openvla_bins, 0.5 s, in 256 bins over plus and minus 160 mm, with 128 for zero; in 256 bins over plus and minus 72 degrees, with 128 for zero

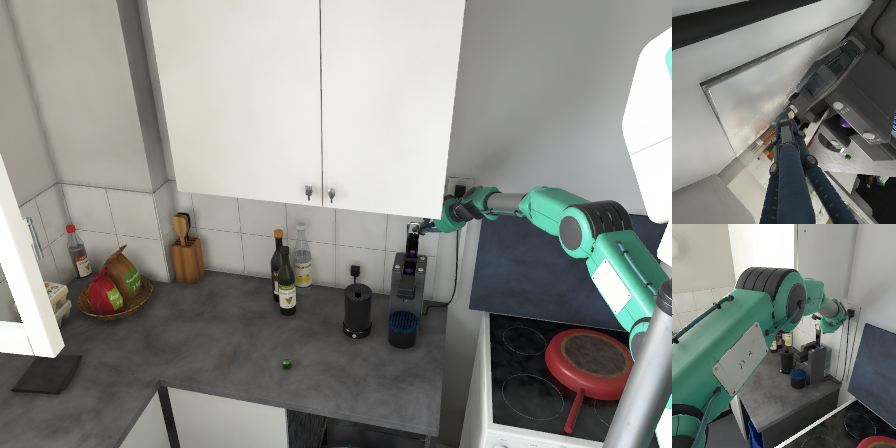R 280 25 1855, -51 30 81, 67 72 15, 2. Camera 1284, 0 -87 -50

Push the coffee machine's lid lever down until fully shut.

126 129 125 128 128 128 0
